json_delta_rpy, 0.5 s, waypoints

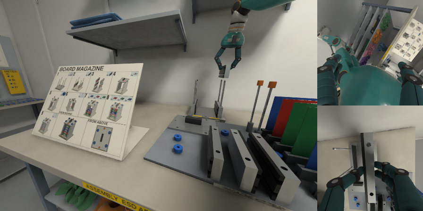R 328 -715 265, 13 -11 -98, -93 -37 -8, 18, tips 0 -20 144, 12 15 146, -12 15 146. L 95 362 85, 40 -71 -58, 61 -27 75, 126, tips 0 75 145, 12 -74 147, -12 -74 147. Base. Head -46 16. Camera 173 -67 227, 67 -69 -28, -72 -70 0

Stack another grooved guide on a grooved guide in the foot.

{"right": {"position": {"x": -0.3, "y": -0.3, "z": -10.4}, "rotation": {"roll": 0.0, "pitch": 0.7, "yaw": 0.0}, "grip": 0.02, "thumb": {"thumb_x": 0.0, "thumb_y": 30.3, "thumb_z": -15.7}, "index": {"index_x": 0.0, "index_y": -26.1, "index_z": -12.6}, "middle": {"middle_x": 0.0, "middle_y": -27.1, "middle_z": -13.2}}, "left": {"position": {"x": -0.3, "y": 0.3, "z": -0.3}}, "base": {"forward": -0.1, "left": 0.0, "turn_left": 0.0}}
